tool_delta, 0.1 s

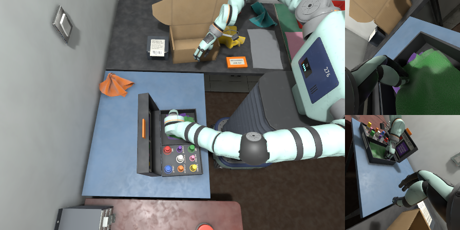R 152 708 595, -7 100 -5, -81 -9 -58, 28, tips 13 19 105, 18 60 105, 3 59 105. L 25 846 321, 1 100 -8, 11 -8 -99, 0, tips 12 -34 104, 17 -44 105, 4 -45 105. Base. Camera 870, 2 92 39, 100 -2 0

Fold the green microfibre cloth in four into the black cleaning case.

R500500500500500500499t500499500m500500500 L500499499t500500500i500499500m500499500
